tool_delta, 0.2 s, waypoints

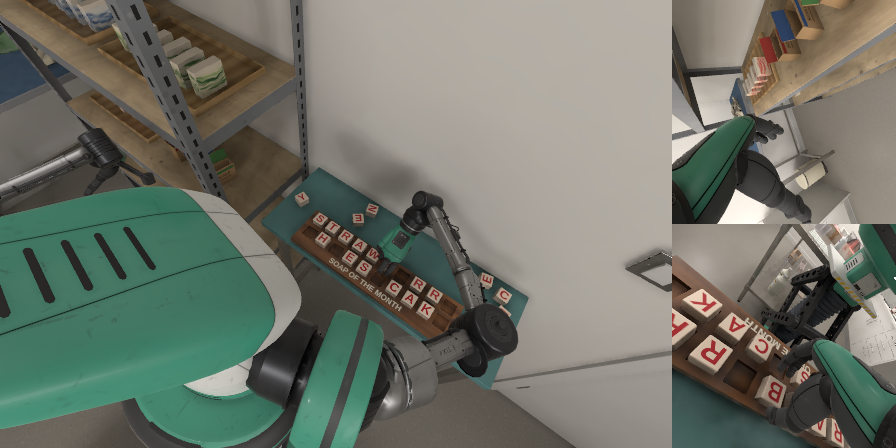R 201 821 370, -6 100 6, -61 1 -79, 48, tips 14 14 125, 24 78 126, 6 77 125, -10 42 58, -21 40 53. L -587 659 522, -69 70 -20, 1 -27 -96, 96, tips 15 12 123, 21 -106 124, 4 -106 125, -13 -107 122, -28 -104 102. Base. Camera 879, 4 85 52, 100 -5 0

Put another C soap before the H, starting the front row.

R516492487501499511504t501499500i500503500m500503500r500498505l501499504 L500500500
